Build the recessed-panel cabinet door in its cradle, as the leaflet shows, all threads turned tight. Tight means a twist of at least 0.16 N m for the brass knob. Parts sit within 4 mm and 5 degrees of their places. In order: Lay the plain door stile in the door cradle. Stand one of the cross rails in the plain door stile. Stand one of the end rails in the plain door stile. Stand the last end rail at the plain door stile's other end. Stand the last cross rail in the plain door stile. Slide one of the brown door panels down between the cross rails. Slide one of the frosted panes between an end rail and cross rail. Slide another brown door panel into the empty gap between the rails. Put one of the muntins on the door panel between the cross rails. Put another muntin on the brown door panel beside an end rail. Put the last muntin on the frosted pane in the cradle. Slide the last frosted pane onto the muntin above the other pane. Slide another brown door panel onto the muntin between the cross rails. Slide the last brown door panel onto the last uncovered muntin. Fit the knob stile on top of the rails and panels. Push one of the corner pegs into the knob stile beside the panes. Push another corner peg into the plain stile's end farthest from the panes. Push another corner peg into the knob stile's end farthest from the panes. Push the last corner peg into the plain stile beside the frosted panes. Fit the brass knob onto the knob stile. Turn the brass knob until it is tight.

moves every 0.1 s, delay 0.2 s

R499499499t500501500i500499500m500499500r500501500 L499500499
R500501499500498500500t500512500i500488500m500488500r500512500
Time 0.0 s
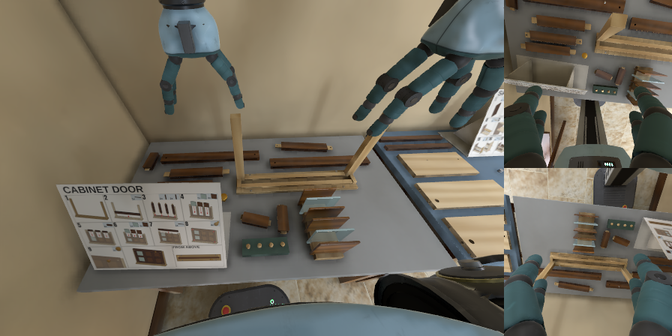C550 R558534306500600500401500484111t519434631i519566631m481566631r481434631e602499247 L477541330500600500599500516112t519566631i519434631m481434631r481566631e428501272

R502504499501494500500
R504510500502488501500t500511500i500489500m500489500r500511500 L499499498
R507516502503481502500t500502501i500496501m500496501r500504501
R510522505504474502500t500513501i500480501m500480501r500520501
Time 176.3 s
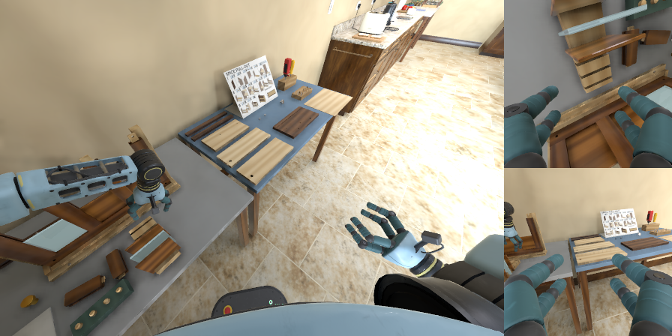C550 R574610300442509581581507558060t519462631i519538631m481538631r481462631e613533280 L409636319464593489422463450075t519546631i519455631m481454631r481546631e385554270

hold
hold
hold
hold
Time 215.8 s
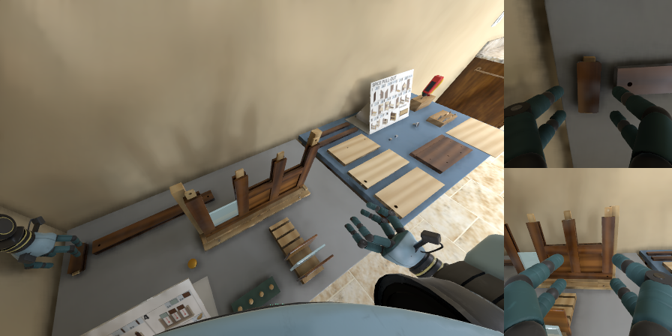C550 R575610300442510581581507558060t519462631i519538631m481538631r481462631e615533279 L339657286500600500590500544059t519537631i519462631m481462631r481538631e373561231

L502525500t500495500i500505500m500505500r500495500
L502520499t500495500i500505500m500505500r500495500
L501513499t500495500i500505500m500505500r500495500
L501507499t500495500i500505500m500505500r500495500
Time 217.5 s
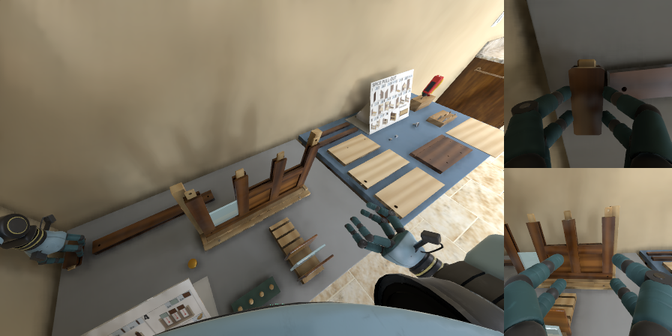C550 R575610300442510581581507558060t519462631i519538631m481538631r481462631e615533279 L343658290498600501593501537033t519523630i519474631m481475631r481524630e374562232

L549456542505523510500
L551457541507523511500
L552458540508522512500e499494507
L553458538509522513500
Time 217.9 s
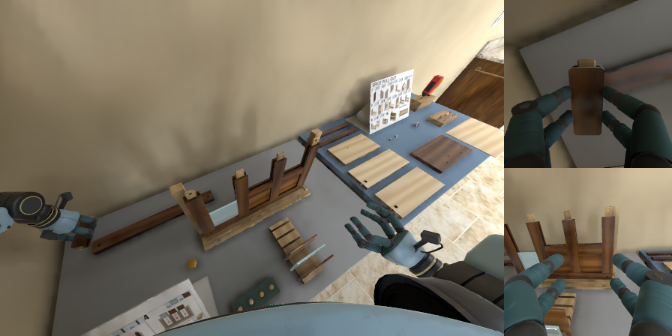C550 R575610300442510581581507558060t519462631i519538631m481538631r481462631e615533279 L356643303490599507599509515033t519523630i519474631m481475631r481524630e373558230

L554457537510522514500
L554457535511521515500
L555457534512521515500
L556457533514521516500
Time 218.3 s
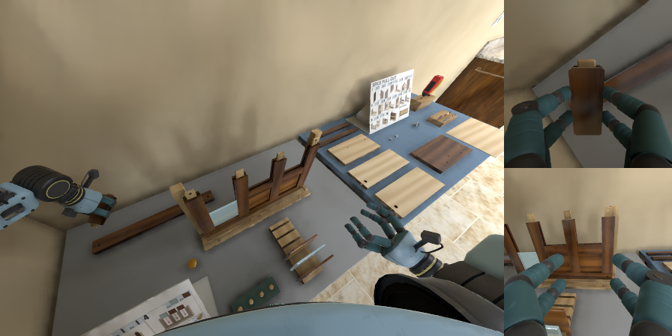C550 R575610300442510581581507558060t519462631i519538631m481538631r481462631e615533279 L374629317479595521597524490033t519523630i519474631m481475631r481524630e373557233

L556458532515521516500
L556458530516520517500
L556458529516519516500e508503531
L552461526515517515500e508501530
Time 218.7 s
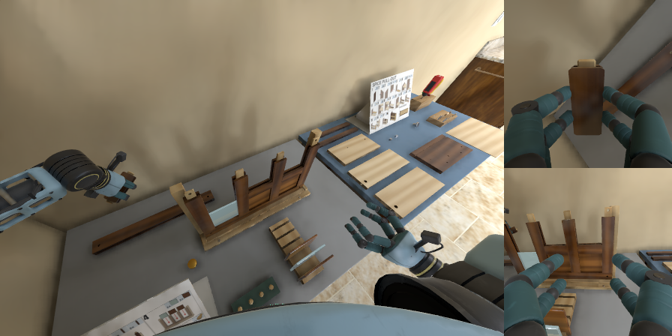C550 R575610300442510581581507558060t519462631i519538631m481538631r481462631e615533279 L392614329469586541585544472033t519523630i519474631m481475631r481524630e374558240

L546465522513515513500
L535474515511512511500
L524481510508508507500
L513490505505505504500
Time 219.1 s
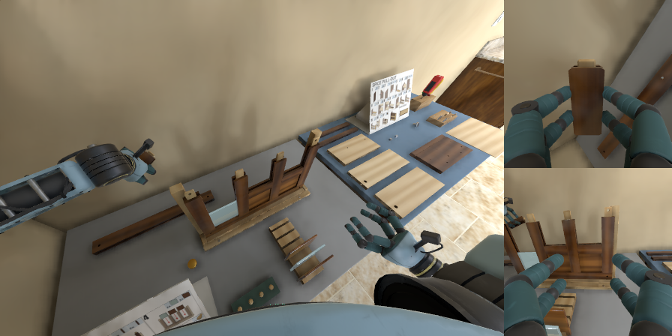C550 R575610300442510581581507558060t519462631i519538631m481538631r481462631e615533279 L410601340465571562569564465033t519523630i519474631m481475631r481524630e376559250

hold
hold
hold
hold
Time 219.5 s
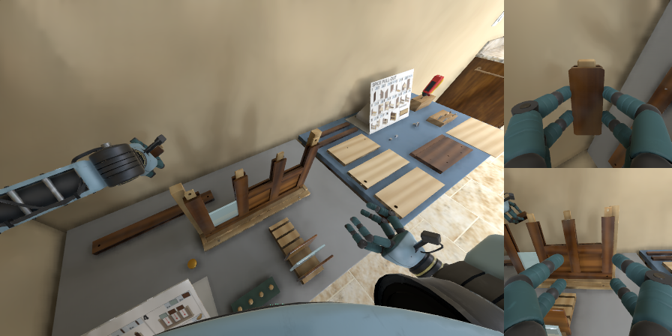C550 R575610300442510581581507558060t519462631i519538631m481538631r481462631e615533279 L416596343466564569561571465033t519523630i519474631m481475631r481524630e378559254

hold
B499500501
B494496506
B485489516
B475480528
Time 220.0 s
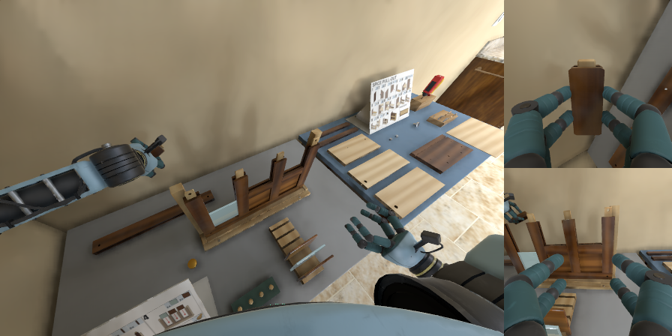C550 R575610300442510581581507558060t519462631i519538631m481538631r481462631e615533279 L416596343466563569561571465033t519523630i519474631m481475631r481524630e378559254

B465472538
B458466546
B453463551
L501499500 B451461554
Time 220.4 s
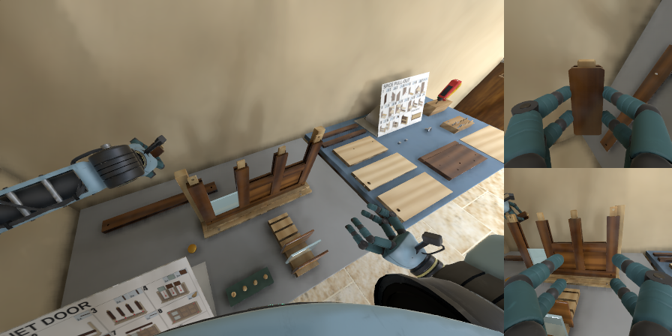C550 R576610299442510581581507558060t519462631i519538631m481538631r481462631e615533278 L417596342466564569561571465033t519523630i519474631m481475631r481524630e378559257

B451461554
B454463551
B459467545
B466473537
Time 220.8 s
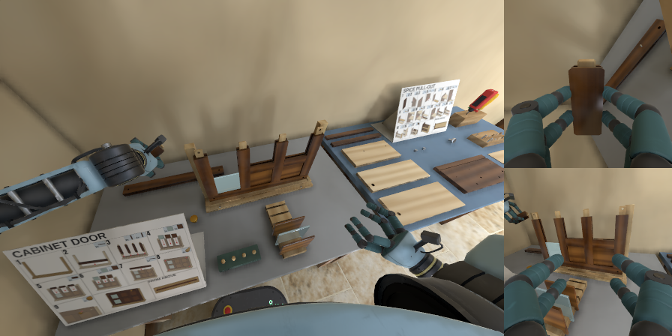C550 R575610300442509581581507558060t519462631i519538631m481538631r481462631e614533279 L416596343466563569561571465033t519523630i519474631m481475631r481524630e376559259

B475481527
Lt500474489m500541477 B486489516
hold
hold
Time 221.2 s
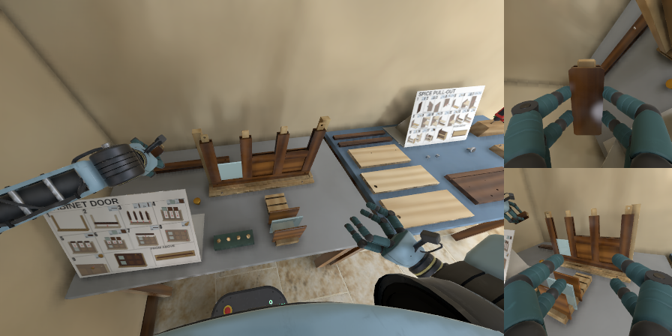C550 R574610301442509581581507558060t519462631i519538631m481538631r481462631e613533280 L416595343466563570561571465033t519523630i519474631m481475631r481524630e376559257

hold
hold
hold
hold
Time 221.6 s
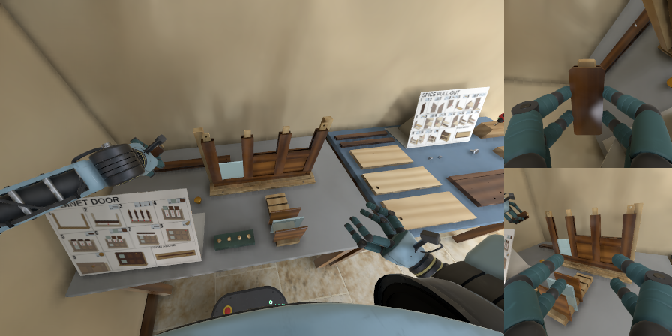C550 R575610300442510581581507558060t519462631i519538631m481538631r481462631e616533278 L416596343466564569561571465033t519523630i519474631m481475631r481524630e379559253

hold
hold
L506499501501502502500
L515497501503504504500
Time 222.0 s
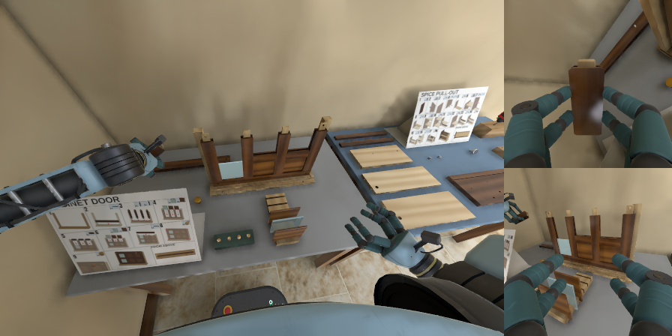C550 R575610300442509581581507558060t519462631i519538631m481538631r481462631e615533279 L416596343466563569561571465033t519523630i519474631m481475631r481524630e378559254

L530495502506507508500
L543493505509510511500
L558492507513513514500e524511537
L568491509516515517500e531512543
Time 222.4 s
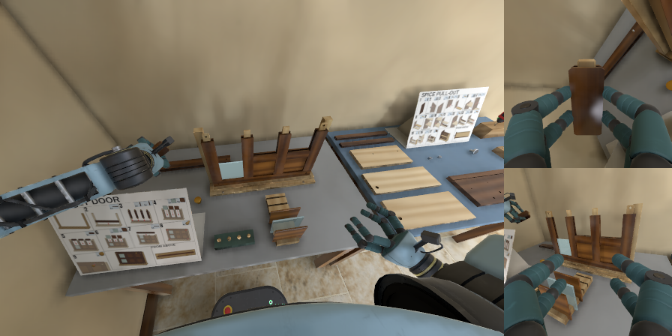C550 R575610300442510581581507558060t519462631i519538631m481538631r481462631e615533279 L423595344466559574555576465033t519523630i519474631m481475631r481524630e379560256

L573490510518516518500e538510546
L575490511519516519500
L575491512519515519500
L573493513520514519500e550510538
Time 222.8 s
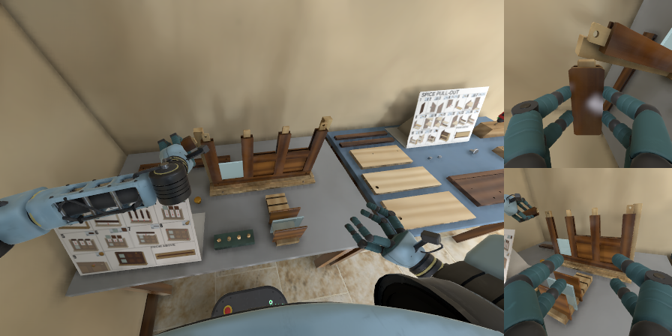C550 R575610300442510581581507558060t519462631i519538631m481538631r481462631e615533279 L445591348470538588533590473033t519523630i519474631m481475631r481524630e389564270

L565494515519513517500e548504532
L554495517517511515500
L538497521512508511500
L523498524508505507500
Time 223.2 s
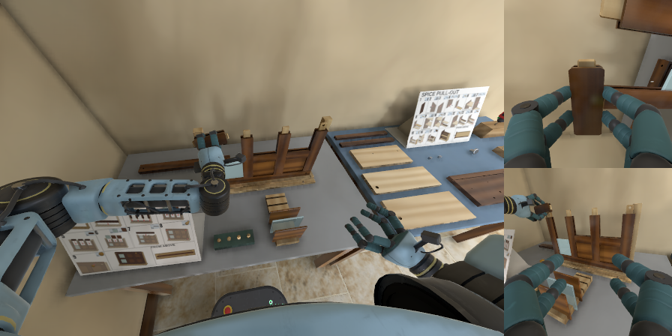C550 R575610300442510581581507558060t519462631i519538631m481538631r481462631e615533279 L469589353479511597509599491033t519523630i519474631m481475631r481524630e405567284

L509500526504503504500
L500501524
L496501519
L495501514e501498501
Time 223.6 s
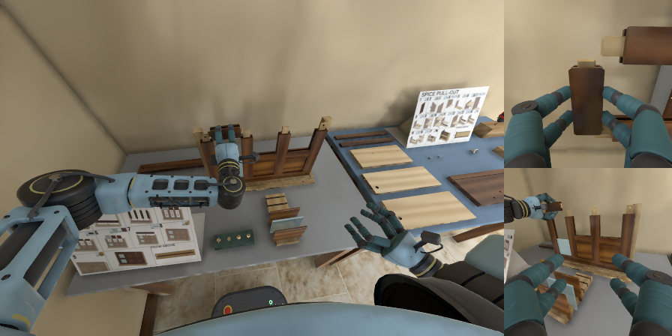C550 R575610300442510581581507558060t519462631i519538631m481538631r481462631e615533279 L478588362484500599500600500033t519523630i519474631m481475631r481524630e415568288

Lt500475490i500542477e500496501
hold
hold
L499499499
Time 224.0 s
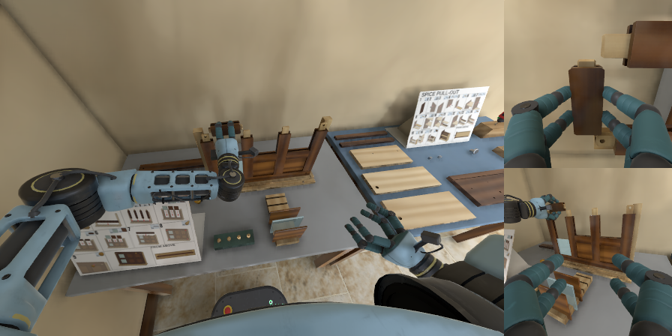C550 R575610300442510581581507558060t519462631i519538631m481538631r481462631e615533279 L477588366485500599500600500033t519523630i519474631m481475631r481524630e415567289

hold
hold
hold
hold
L498499499
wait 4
L499501499501500501500
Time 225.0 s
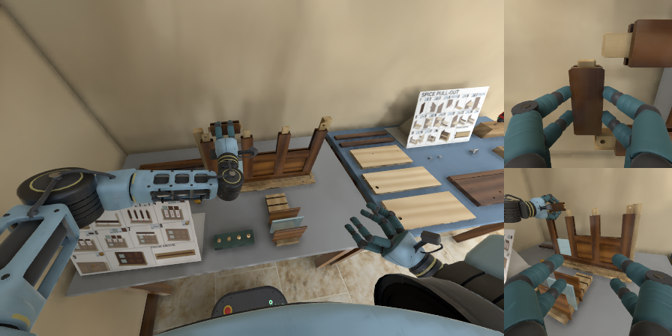C550 R575610300442510581581507558060t519462631i519538631m481538631r481462631e615533279 L477588367485500599500600500033t519523630i519474631m481475631r481524630e415567289

L499503499502499502500
L499505499
L499506498
L499507498500500501500
L499507498
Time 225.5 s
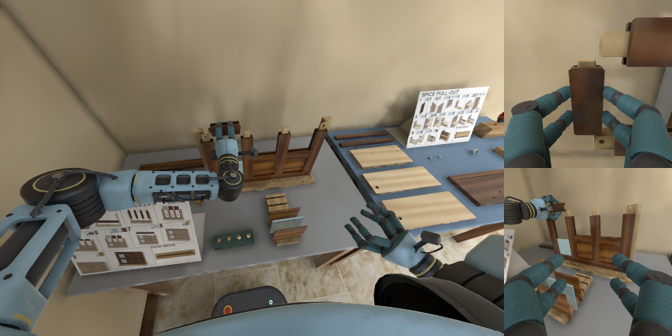C550 R575610300442510581581507558060t519462631i519538631m481538631r481462631e615533279 L477589367484499599498600501033t519523630i519474631m481475631r481524630e416568289

L499507499
L499507499
L499507499
L499506499
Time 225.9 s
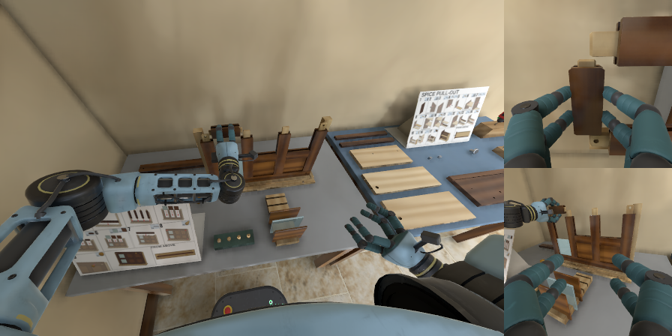C550 R575610300442510581581507558060t519462631i519538631m481538631r481462631e615533279 L477592367484498599497600501033t519523630i519474631m481475631r481524630e416569289

L499506499
L499506499
L499507498
L499507498
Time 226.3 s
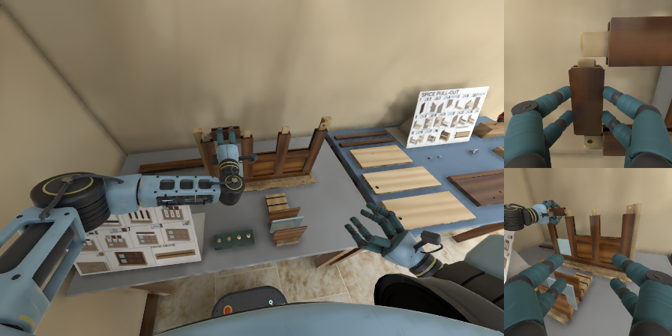C550 R575610300442510581581507558060t519462631i519538631m481538631r481462631e615533279 L477594367484499599497600501033t519523630i519474631m481475631r481524630e417570289

L499507498
L499506499
L499506499
L499506499e503500501
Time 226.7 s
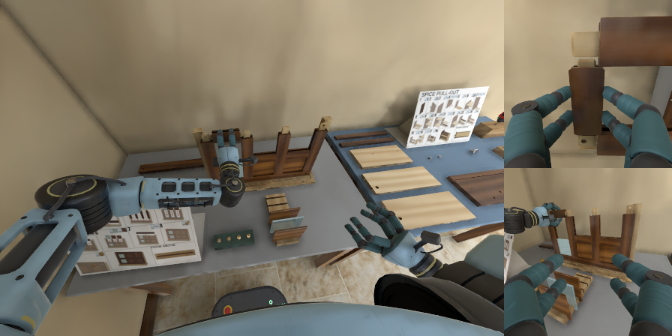C550 R575610300442510581581507558060t519462631i519538631m481538631r481462631e615533279 L477597367484499599497600501033t519523630i519474631m481475631r481524630e417572288

L500505498
hold
hold
L499500499
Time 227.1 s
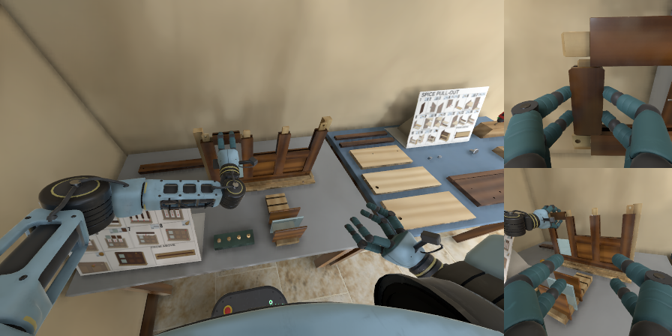C550 R575610300442510581581507558060t519462631i519538631m481538631r481462631e615533279 L477599367484499599497600501033t519523630i519474631m481475631r481524630e418572288

hold
hold
L499503499
L499509499
L499518499
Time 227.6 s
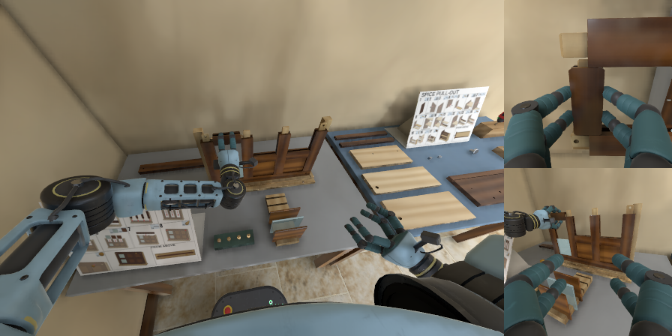C550 R575610300442510581581507558060t519462631i519538631m481538631r481462631e615533279 L477600367484499599497600501033t519523630i519474631m481475631r481524630e418572288

L499526499
L499533498
L499537498e512516497
L499537498
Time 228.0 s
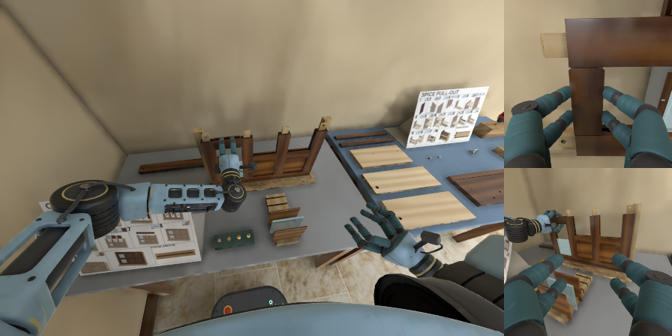C550 R575610300442510581581507558060t519462631i519538631m481538631r481462631e615533279 L477606367484498599497600501033t519523630i519474631m481475631r481524630e420575288

L499534499
L500527499t499475491i501542477m501542476r501461479
L499519499
L499511498
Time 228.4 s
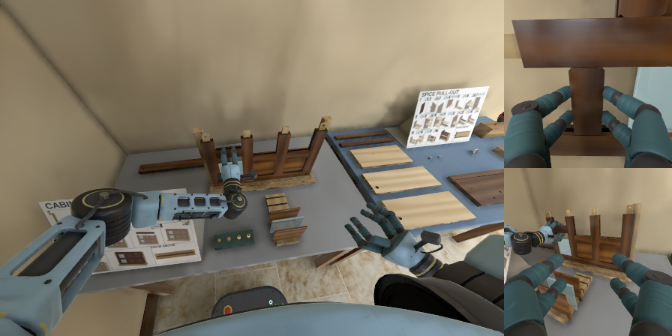C550 R575610300442510581581507558060t519462631i519538631m481538631r481462631e615533279 L477619367484498599497600501033t519523630i519474631m481475631r481524630e424581287

hold
hold
hold
hold
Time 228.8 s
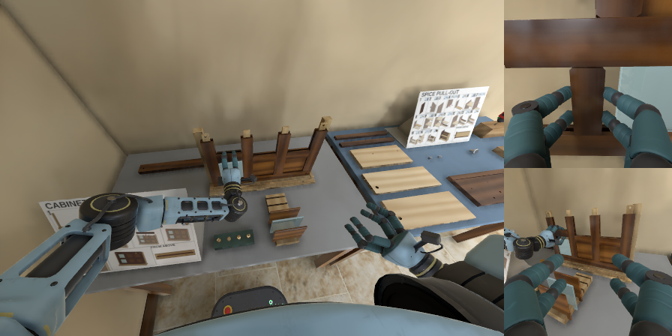C550 R575610300442510581581507558060t519462631i519538631m481538631r481462631e615533279 L477623367484498599497600501033t518524631i519475630m481475631r481524630e426584286

Lt500486496i500523492m500523491r500478492
Lt500499500i500499500m500499500r500499500
Lt500502500i500498500m500498500r500502500
Lt500504500i500496500m500497500r500504500
Li500498500m500498500
hold
Li500501500
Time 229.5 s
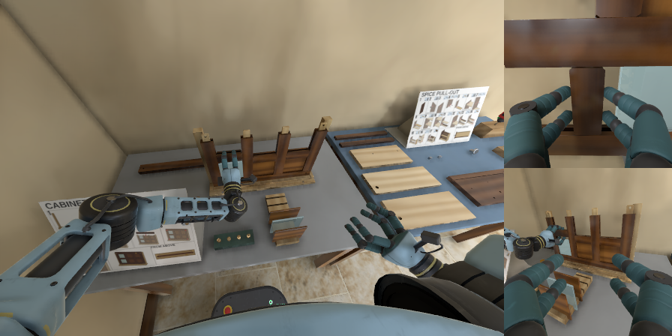C550 R575610300442510581581507558060t519462631i519538631m481538631r481462631e615533279 L477623367484499599497600501039t518527631i519472631m481472631r481527631e425584286

Li500501500
L500499498
L500499495
L500502493
L500507493
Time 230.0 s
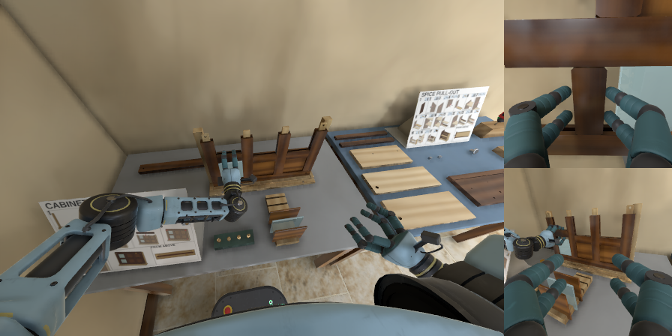C550 R575610300442510581581507558060t519462631i519538631m481538631r481462631e615533279 L477623367484499599497600501041t518529631i519471631m481471631r481529631e425584286

L500512495
L500515497r500499500
L499516498e509506499
L499515498
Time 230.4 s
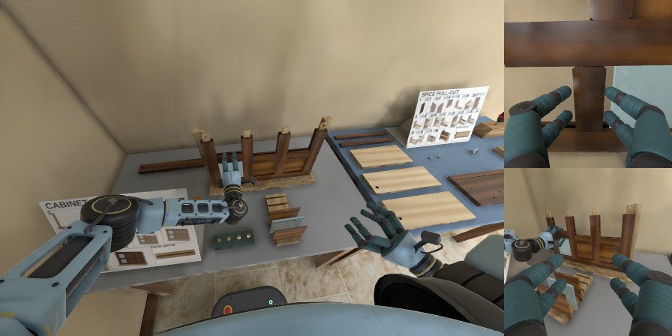C550 R575610300442510581581507558060t519462631i519538631m481538631r481462631e615533279 L477625365484499599497600501041t518529631i519471631m481471631r481529631e426585285

L500510498
L500503496
L500498491
L501496483t500501500i500499500r500501500
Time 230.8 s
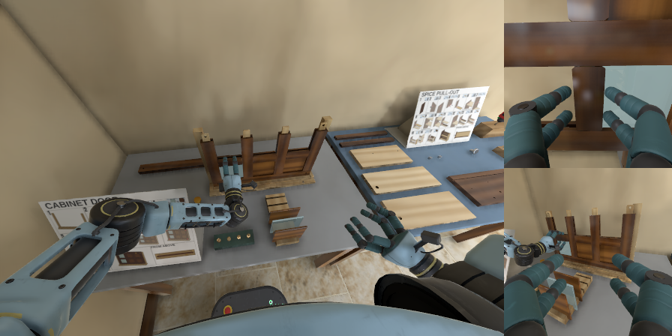C550 R575610300442510581581507558060t519462631i519538631m481538631r481462631e615533279 L477630365484498599497600501041t518529631i519471631m481471631r481529631e428587284

L501497482m500499500
L501498487
hold
hold
